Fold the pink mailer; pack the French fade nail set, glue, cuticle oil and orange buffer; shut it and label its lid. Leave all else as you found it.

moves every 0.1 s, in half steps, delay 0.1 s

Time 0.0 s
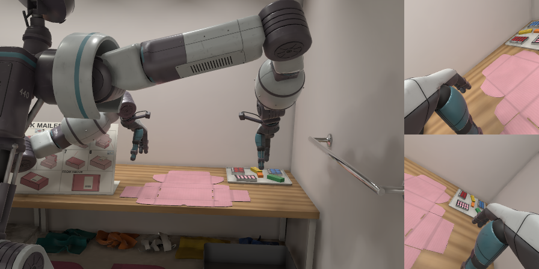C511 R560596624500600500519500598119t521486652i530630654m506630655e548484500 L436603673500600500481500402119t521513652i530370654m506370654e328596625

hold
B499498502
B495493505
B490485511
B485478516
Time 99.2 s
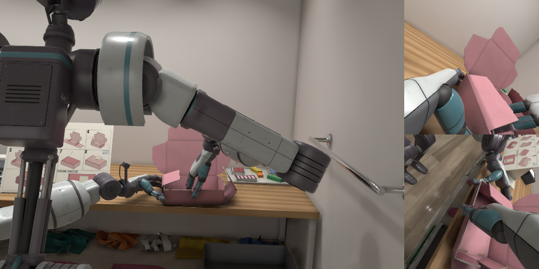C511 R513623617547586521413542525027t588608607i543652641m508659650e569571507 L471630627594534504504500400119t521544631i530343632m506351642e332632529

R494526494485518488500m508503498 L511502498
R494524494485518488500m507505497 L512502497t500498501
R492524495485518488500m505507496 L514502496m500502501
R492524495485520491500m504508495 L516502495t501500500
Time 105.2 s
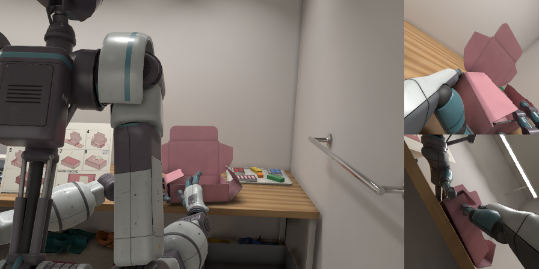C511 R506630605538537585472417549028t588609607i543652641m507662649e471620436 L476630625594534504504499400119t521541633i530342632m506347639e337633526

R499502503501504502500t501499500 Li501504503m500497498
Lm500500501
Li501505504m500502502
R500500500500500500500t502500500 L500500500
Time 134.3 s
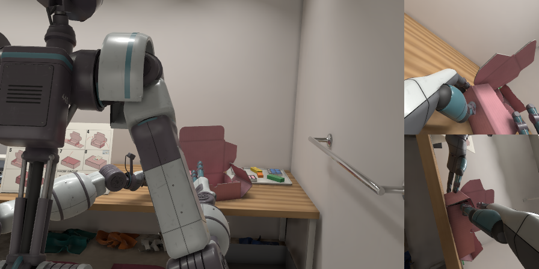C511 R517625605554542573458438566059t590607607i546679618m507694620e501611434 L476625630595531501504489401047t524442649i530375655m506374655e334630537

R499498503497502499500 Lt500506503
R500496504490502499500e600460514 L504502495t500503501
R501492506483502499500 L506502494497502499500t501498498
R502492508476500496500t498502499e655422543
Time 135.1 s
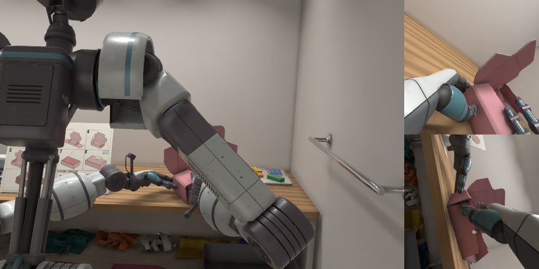C511 R517623607553556563453458577059t589607607i546679618m507694620e541590445 L476625630595531500504489401052t523447651i530374655m506373654e335630537

R498492508461502501500e596426592 Lt501495497
R499492505462506502500t498503499e583426597 Lt501497497
R499494505462506502500e574424602 Lt501498498
R499496505462506502500 Lt501497497
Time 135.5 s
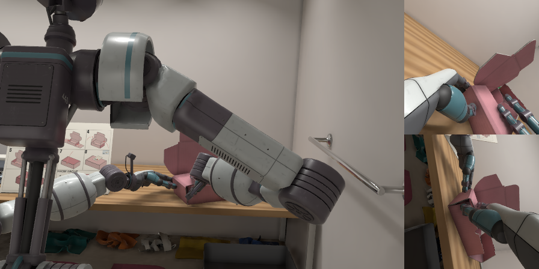C511 R517622608553571547453479586059t589608607i546679617m507694620e562573463 L476625630595531500504489401049t524443649i530374655m506373654e335630537

R499496505461506501500t499502499i501502496 Lt501496497
R500496504462506500500
R502498503468506498500i501503495 Lt499505504
R502500503477506497500t499501499 Lt499505505
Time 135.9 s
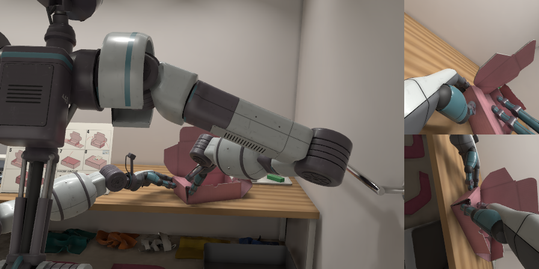C511 R517621608553581526454501589058t589608607i546679617m507694620e573558483 L476625630595531500504489401046t525440646i530374655m506373654e335630537

Rt499501499i501503494 Lt499505504
Rt500500499i502503494
R502502499t498501499i502503493
R500500500500500500500t497502498i502503492 L500500500500500500500t500498498
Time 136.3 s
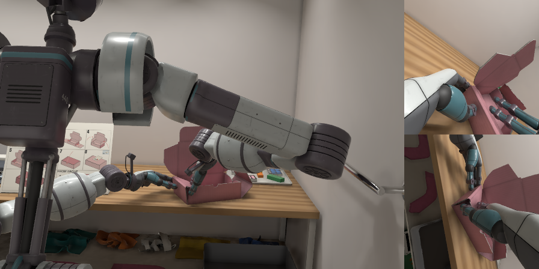C511 R517621608553582520455507589059t590607607i547680616m507694620e575556489 L476625630595531500504489401051t523445651i530374655m506373654e335630537

Ri501504491
hold
Rt497503499 Lt501497498
Rt498502499i501501499 Lt502496498
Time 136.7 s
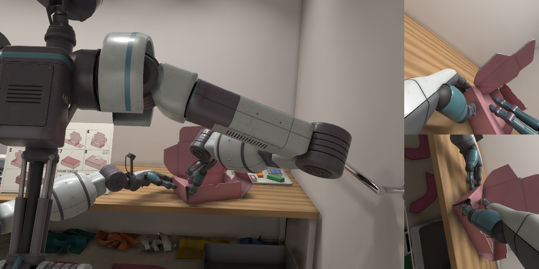C511 R517622608553582521454507588061t589607606i548683608m507694620e575555488 L476625630595531500504489401048t523444649i530376655m506374655e335630537

Rt497503499i501501500 Lt502495498
Rt496503499i500500502
R502500499497504499500i500497506 L502502496498502501500
Rt496504499i500496507 Lt501500501
R501500502i500496507 Lt500503502
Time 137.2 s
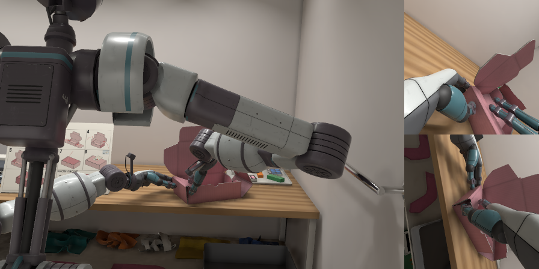C511 R517622607553582520454508589061t588608607i548684609m507694620e575556489 L476625630595531500504489401044t524439647i530375655m506374655e334629537

Ri500496506 Lt499506503
Rt497504498
Ri500497504 Lt499505503
hold
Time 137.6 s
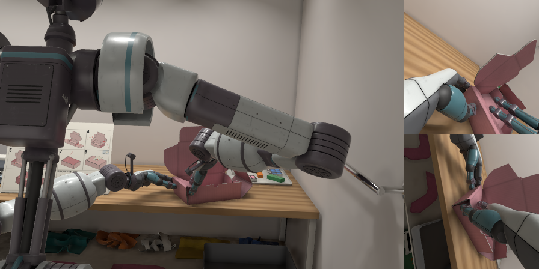C511 R517621607553582520454508589059t589608607i547680615m507694620e575555489 L476625630595531500504489401049t524444650i530375655m506374655e334629537

R501500502495502499500
R502500503483502499500i500499501 Lt500501500
R504500510474500500500 L505502497502496499500
R504500514468496501500i501499501 L510504494504490500500
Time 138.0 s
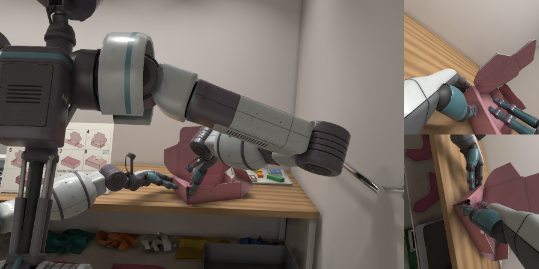C511 R517621608553584515454514588059t588608607i546680615m507694620e575555491 L476625630595531500504489401052t523447652i530375655m506374655e334629537

R505502516467490499500 L512506493505486501500
R504504518468484498500i503499501 L512504493505488501500
R502504522469480500500t497503498i504499501 L509504495504492500500t501496498
R500504526473476502500t497503498 L505504497502496499500t501494497
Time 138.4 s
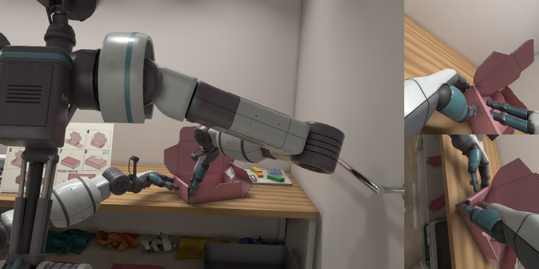C511 R517621611552586502445531577058t589608607i545680616m507694620e575556501 L478626630594532510513493401053t523447651i530375655m506374654e343633528

R500504526478476502500i504499500 L503502498500498500500
R499504522483478503500 Lt501494497
R498504515488484503500i504500499 Lt502495497
Ri504501498 Lt502496497
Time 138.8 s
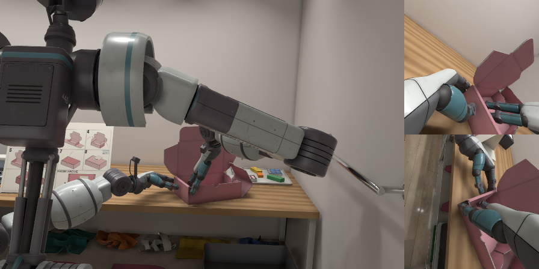C511 R517622615550587499432540561059t590608606i546679617m507694620e573561509 L478626630594531511514494401047t524442648i530375655m506374655e345634525

Rt495504499
Ri504502497 Lt499507504
Lt498508505
R497502502497498499500t494504499i504502497 Lt498508505
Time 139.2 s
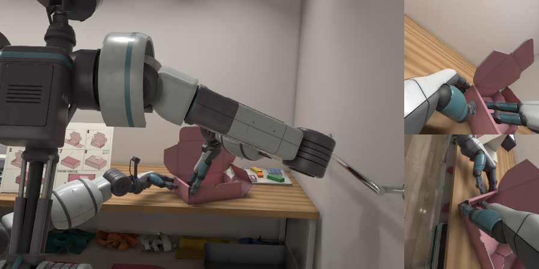C511 R517622616549587499431540560059t590608606i546679617m507694620e572562510 L478626630594531511514494401046t524442648i530375655m506374655e345634525

R497502507496494500500i504502496 L504502500t499507503
R496502509496490500500 Lt500504502
R495504510495490503500 L506502499t500501500
R496504509495490503500t493505499i505503494 L506502499t501496498
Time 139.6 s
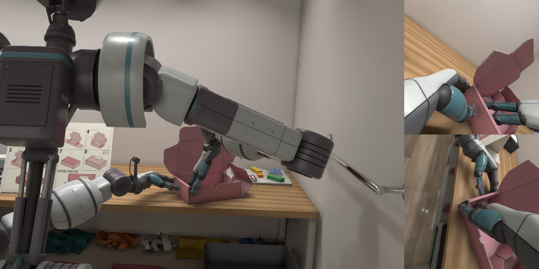C511 R517622617549587499428541555059t590607607i545678618m507694620e572563511 L478626630594531511514494401052t522447651i530376655m506374655e345634525

R495504508494488501500i506505492 L507502500
R495504508494490501500i508505490
Ri509506489 Lt501499500
Rt493506499i511506488 Lt502496499
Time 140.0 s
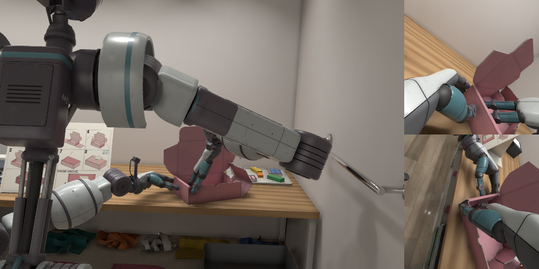C511 R517623619548588500424541550059t590607607i543677620m507694620e571564513 L478626630594531512514494401051t522446650i530375655m506374654e345634525

Rt492506499i511507487 Lt502493497
Ri512507486 Lt503490496
R495500499493496497500i512507485 Lt504489495
R495492499484494496500t491506499i513507484 Lt504490495
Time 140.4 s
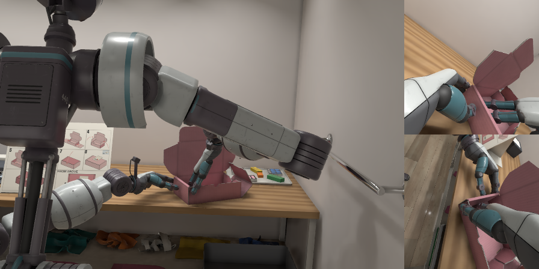C511 R517623619548588499424542550058t590608607i543678619m507694620e571564514 L478626630594531512514494401049t522443649i530374655m506374654e345634525

R494486501477494493500i514507484
R490482504472494489500i514506484 Lt500507504
R490478506471494487500i513505485 Lt499512506
R486476508471496487500i514504486 Lt498516507
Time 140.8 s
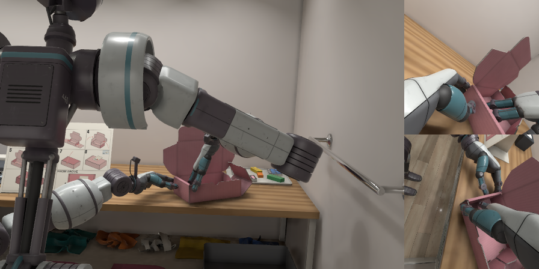C511 R518619619554583487427554542060t588608608i545682613m507694620e568568522 L478626630594531512514494401044t524439648i530376655m506375655e345634524

R482476509471500487500t493505498i513504486e467518576 Lt498516505
R477480509474504488500i513504487e471502576
R475484508479510489500i513503488e480490564 Lt501504500
R473492502488518496500i512502492e493482542
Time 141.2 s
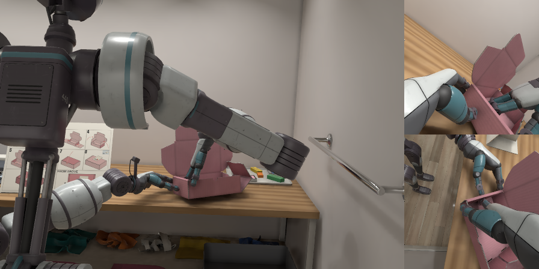C511 R516614620561574472434567535062t589606609i548682610m508695619e562570536 L477626630594531512515493401059t521454653i529374655m506375655e345634525

R476506498498518501500t492508496i510502493e502484515
R481516500507510507500t492509494i509503495m498498502 Lt503487497
R485518502510504508500t491511493i507503495 Lt506478494
Rt490512492i506503496m497499502 Lt508475492
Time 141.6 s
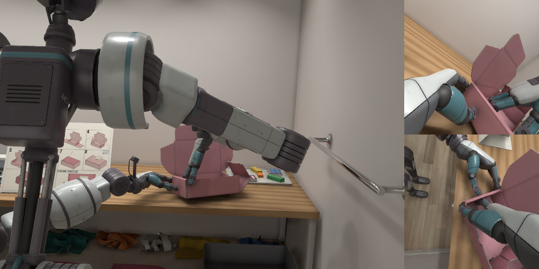C511 R514615620557576469437565542064t590603611i551680613m510694620e564566538 L477626630594531511514493401058t520450651i529369653m506373654e344634525

Ri505503495 Lt511472489
Rt490513491 Lt511477491
Rt491513491i505504495 Lt511487494
R491506501501500502500t490513490i505503495
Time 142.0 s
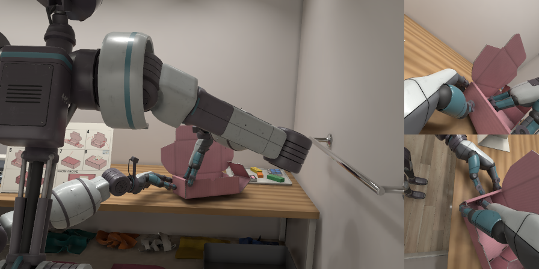C511 R513616620556577470436563543062t590605609i549681613m507694621e564566536 L476626630594532511514493401045t523433647i530365652m506369654e343634526

R498512497509494506500t489513491i505503495
R505518492513490511500t488513491i505502496
R508520490518490510500t488512493i505502496m500500499
R506520491521492511500i505502497m501500499
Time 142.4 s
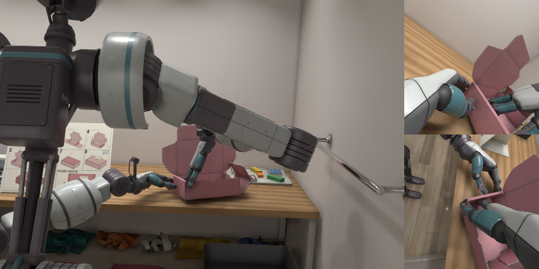C511 R515618619554582479431557544059t590609604i547682613m506693622e567563531 L477626630594532511514493401041t525430645i530368652m506370654e344634525

R505520490523492511500m501501499 Lt501521508
R505518490523494511500i506501497m501501499 Lt500524508
R505516490522496510500t489508497 Lt501524507m500504500
R501512495517496508500t490507498 Lt501521505m500503501
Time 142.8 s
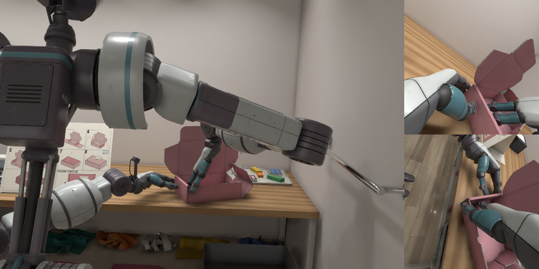C511 R517623618549587496425545549055t588611603i547680616m507693621e573556519 L478626630594531511514494401049t525444649i530374655m506373654e345634525

R499506498t491506499 Lt501516502
Rt492505500i505504493 Lt501505500m500502500
Rt493503501i505505492
Rt492503501 Lt501496499
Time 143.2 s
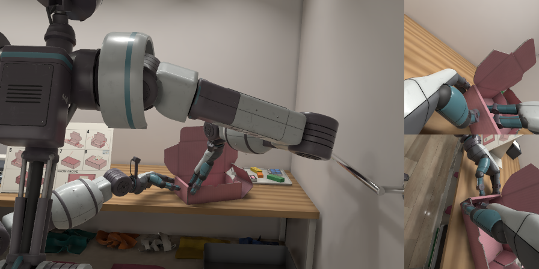C511 R518624617547588501423540550052t586613603i548679617m508691624e576551514 L478626630594531512514493401064t526459652i530375655m506374655e345634525

R497504499497502499500t492503501i505505491
R496504500489504497500t493502502i504505491 Lt500498499
R496506500484504496500t495501502 Lt500499500
R497506502481502495500t496501502i504505493
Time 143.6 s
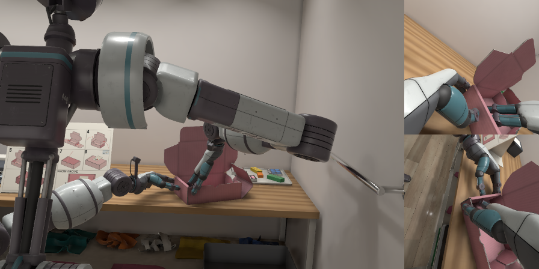C511 R518624617547588497424543549054t585612606i547680615m508691624e575552515 L478626630594532512514493401063t526458651i529374655m506374654e345634525

R497506499482502494500t497501501
Rt498501500i505503495
R496506498m501503496
Rt499501499i505502496
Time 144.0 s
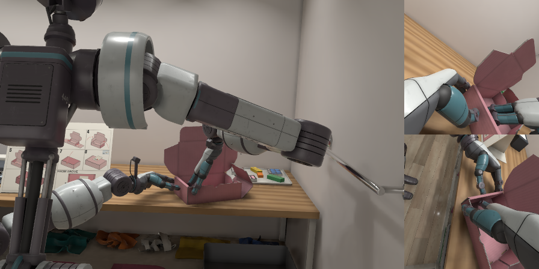C511 R518624617548587489426547547057t585610607i547682613m507692623e573557519 L478626630594531512514493401063t526458652i529375655m506374654e345634525

Rt500500499m501502496
R496508498i505501497m501502497
R496514498t500500499i504501497
R496518498t500500499i504501497m500502496
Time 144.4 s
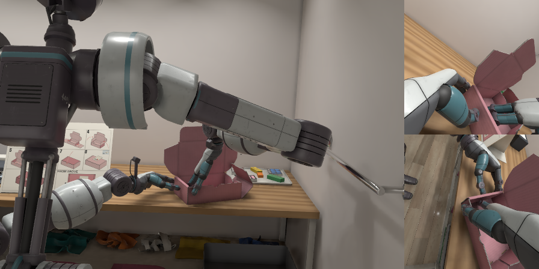C511 R518624617548587489426547548058t586609607i548682613m508693622e573557519 L478626630594531512514493401063t525458652i529375655m506374654e345634525

Rt500501499i503501498m500502496
Rt499502499m500502495
R498514497m500502494
Rt500501500i503501498m500504492
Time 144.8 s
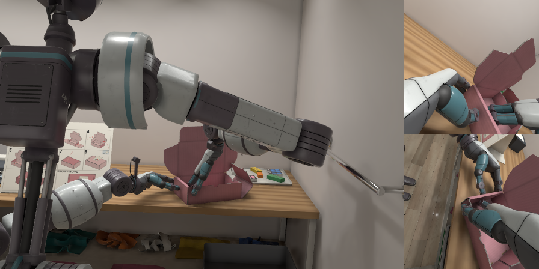C511 R518625617547588491425545548058t587609606i548681614m508693622e573556518 L478626630594531512514493401063t525458652i529375655m506374654e345634525

Rt501500500m500504492 L501500502i500503501m500501500
Ri502501499m500502496 L492500502t500499500i500501500m500501500
Ri502500500m501501498 L478498495t500501500i500499500m500499500
Rt501499500m501500501 L460494477t500502500
